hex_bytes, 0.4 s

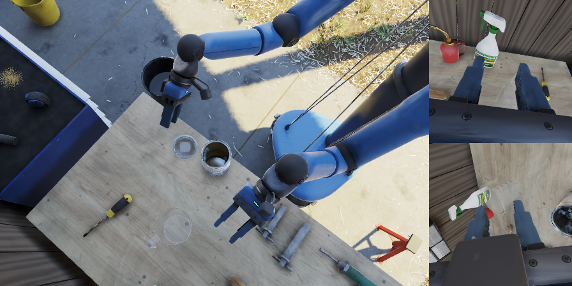R -139 899 365, -33 70 -63, 33 71 62, 36. L 27 843 47, -69 41 -60, -69 -12 71, 44. Camera 1222, 0 95 31, 100 0 0

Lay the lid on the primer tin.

8068278298008008009D57CD7FB82180080080088E
